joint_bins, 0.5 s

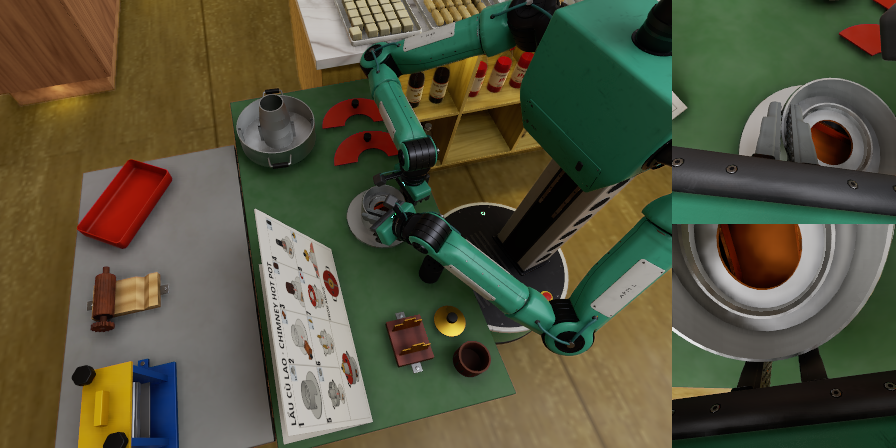R joints 52 38 -73 122 -119 99 77, 427 -127 28, -1 -1 -100, 2 -100 1, 23. L joints 33 15 -50 104 -132 58 -14, 557 -110 75, 29 -77 -57, -94 -35 -1, 7. Torso joints 632. Base. Camera 842 344 970, -19 -45 -87, -91 42 -2

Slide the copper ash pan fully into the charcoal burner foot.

128 129 128 129 130 128 127 106 128 128 129 126 128 125 126 65 128 128 128 128
